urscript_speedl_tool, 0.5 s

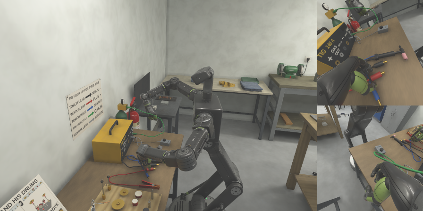R -25 832 1715, 23 91 35, 36 25 -90, 15, tips 17 26 107, 17 69 108, 6 43 74, -10 40 66, -21 39 60. L -58 894 1146, 19 98 4, 24 0 -97, 33, tips 15 -23 124, 21 -71 125, 4 -71 125, -12 -72 122, -28 -74 109. Base. Camera 947, 0 38 92, 100 -1 0

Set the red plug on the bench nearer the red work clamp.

speedl(in_tool([0.000, 0.000, 0.001, 0.00, 0.00, 0.00]), a=5) # right
rq_move(214) # right
set_thumb([0.000, 0.000, 0.000]) # right
set_index([0.000, 0.000, 0.000]) # right
set_middle([0.000, 0.000, 0.000]) # right
set_ring([0.000, 0.000, 0.000]) # right
set_little([0.000, 0.000, 0.000]) # right
speedl(in_tool([-0.003, -0.012, 0.069, -0.01, -0.11, 0.04]), a=5) # left
rq_move(166) # left
set_thumb([0.000, 0.000, 0.000]) # left
set_index([0.000, 0.000, 0.000]) # left
set_middle([0.000, 0.000, 0.000]) # left
set_ring([0.000, 0.000, 0.000]) # left
set_little([0.000, 0.000, 0.000]) # left
set_base([0.000, 0.000, 0.000])
